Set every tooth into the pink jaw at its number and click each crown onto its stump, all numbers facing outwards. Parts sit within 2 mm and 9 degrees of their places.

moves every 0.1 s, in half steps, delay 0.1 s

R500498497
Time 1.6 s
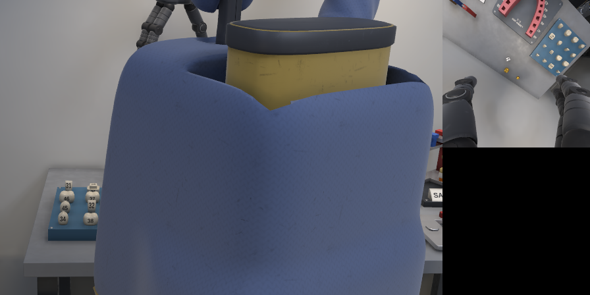C517 R478565657501600500425500434152t500408677i515590678m485590678e588469652

B498501502
B491503506
B482505512
B474508519
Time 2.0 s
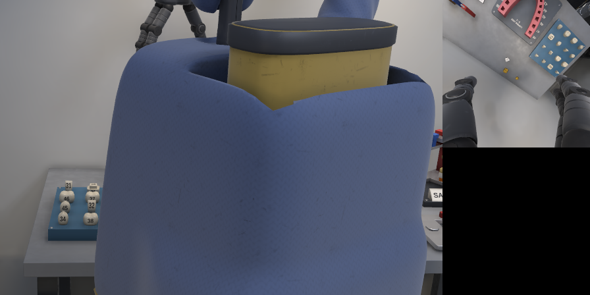C517 R477565655501600499425500433152t500408677i515590678m485590678e588469651

R501494492 B465511525
B457513531
B450515536
B444517540
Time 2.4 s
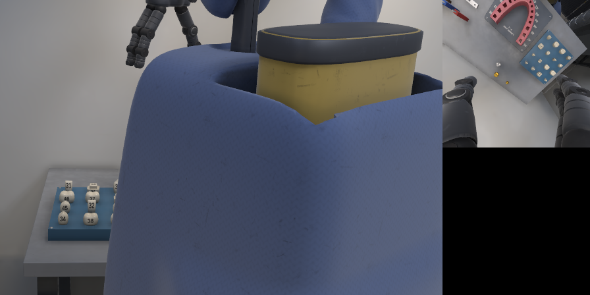C517 R473565636501600499431500428152t500408677i515590678m485590678e585469642

B439518544
B435519547
B432520548
B430520549
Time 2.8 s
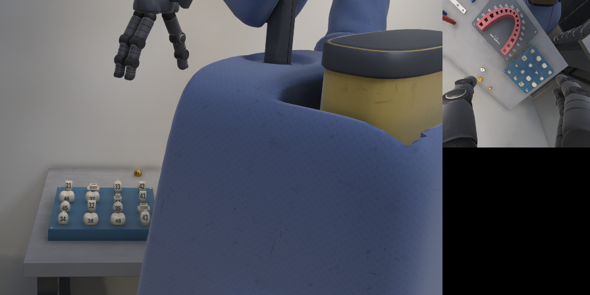C517 R469565603501600499442500418152t500408677i515590678m485590678e579469622

B430520549
B431519549
B434518547
B438518545
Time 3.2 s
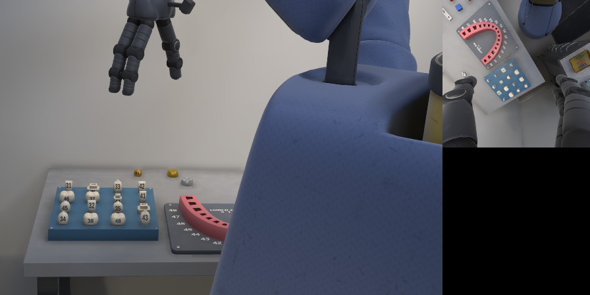C517 R471565572501600500453501412152t500408677i515590678m485590678e577468608

B443517542
B448516538
B454514533
B462512527
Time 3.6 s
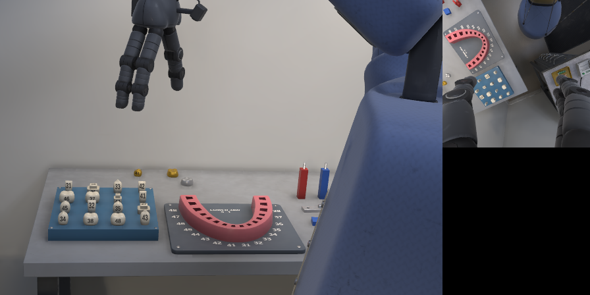C517 R476564542501600500465500406152t500408677i515590678m485590678e573467588

B470509521
B480506514
B488504508
hold
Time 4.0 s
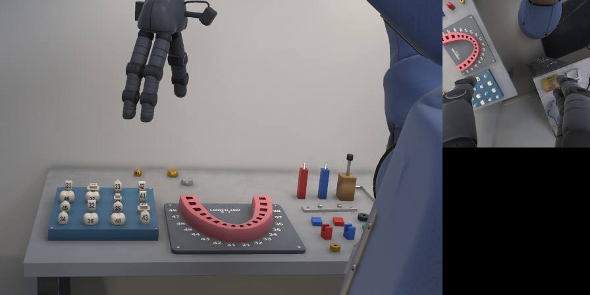C517 R480564531500600500469501405152t500408677i515590678m485590678e574468583

hold
hold
hold
hold
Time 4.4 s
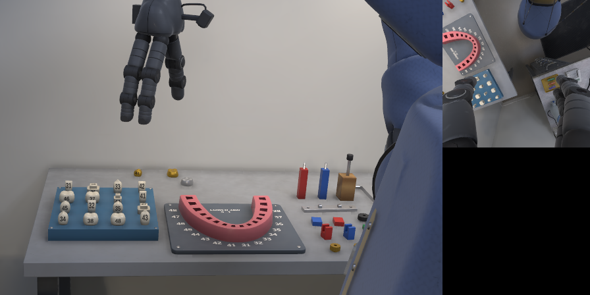C517 R479565532501600500469500405152t500408677i515590678m485590678e574468583

hold
hold
R493508503500504500500t500503500i500497500m500497500
R489514512501508502500t500512500i500489500m500489500
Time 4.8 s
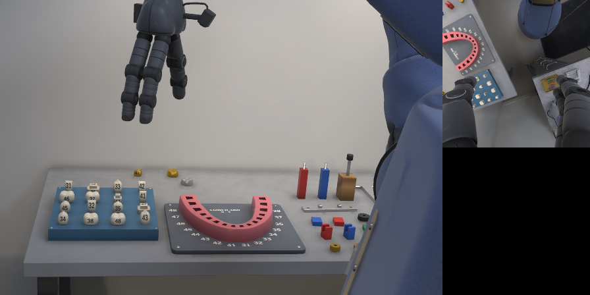C517 R479565532501600500468500405152t500409677i515590678m485590678e574469583

R480528523503516503500i500488500m500488500
R471540534504526505500t500510499i500489499m500489499
R459554548505534506500t500508499i500490499m500490499
R452564559506540508500t500507500i500496500m500496500
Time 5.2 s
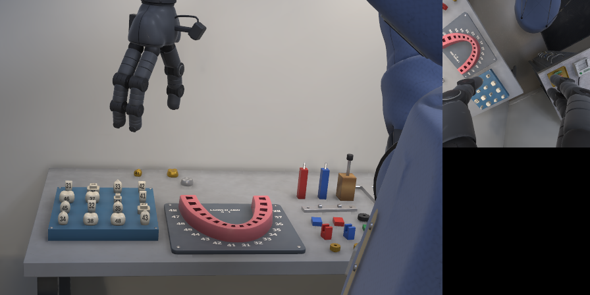C517 R473573539498600502452501412129t500423677i515574678m485574678e571472586

R450570563508544509500t500502500e480544539
R449574564510546510500t500503502i500492501m500492501e473542537
R449574564512546508500t500498500i500497500m500497500e467538529
R447574565511546507500t500503500i500497500m500497500
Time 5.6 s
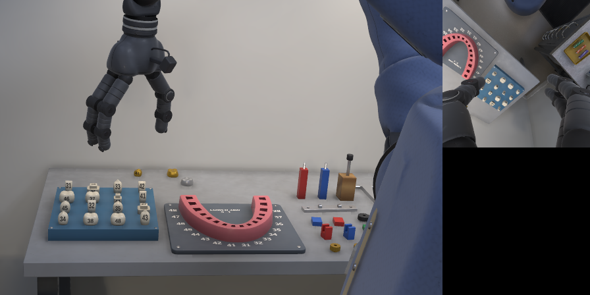C517 R464586551495600509429502429120t500426677i515569679m485569679e564477590

R447574565511548507500t500518501i500489501m500489501
R446574567512548506500t500503500i500499500m500499500
R446572564514546504500t500497499i500504499m500504499
R448568560514542504500
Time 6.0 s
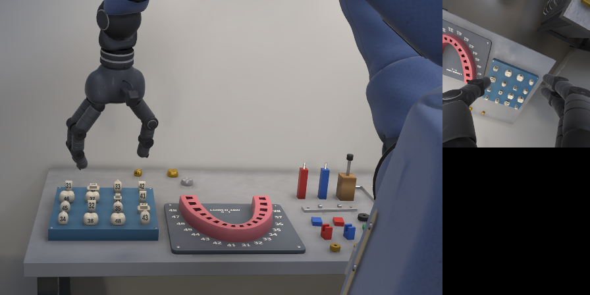C517 R454601565497598518410504458107t500435678i515564679m485564679e551482591

R457560552511538504500t500496499e449534510
R464548542510530502500e460532511
R474532528507520502500
R483520517506512501500
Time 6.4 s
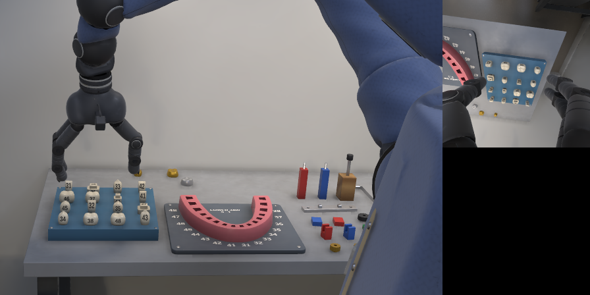C517 R445613577501597525402505483120t500428677i515570678m485570678e536488590

R492510506503506500500
R496504501
hold
hold
hold
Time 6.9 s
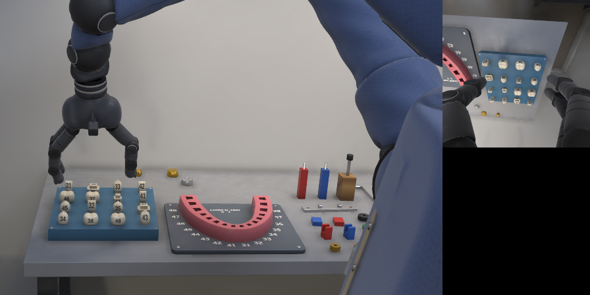C517 R445615578501596526401505486120t500428677i515571678m485571678e534488590

hold
hold
R495502497
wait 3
R510500502497486500500t500507500i500495500m500495500
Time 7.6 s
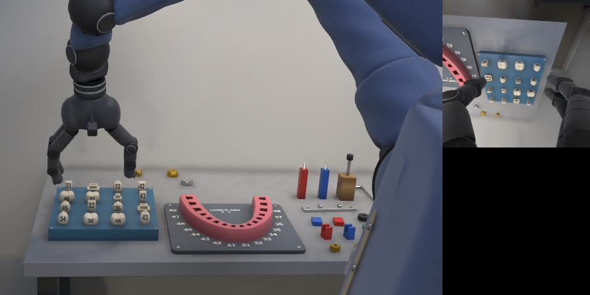C517 R444615577501596526401505486120t500428677i515571678m485571678e534488590

R522500508494470499500t500515500i500487500m500487500
R532500511492450499500i500487500m500487500
R534504511490430498500t500507500i500487501m500487501
R533512512488420494500t500502500i500487501m500487501e597540561
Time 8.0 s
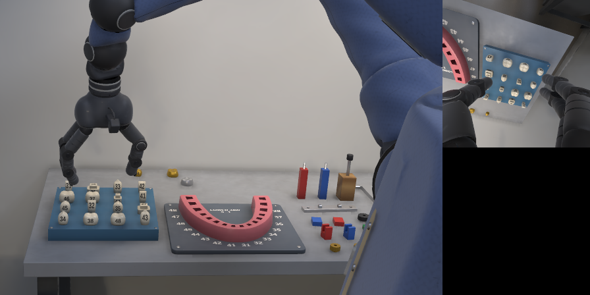C517 R450615579494598520412504453093t500442677i515558678m485558678e548490597

R527520512488418492500t500502500i500488500m500488500e582546555
R519530511490418490500t500505500i500488500m500488500
R513534507491416489500t500508500i500488500m500488500
R508534504493418488500t500509500i500488500m500488500
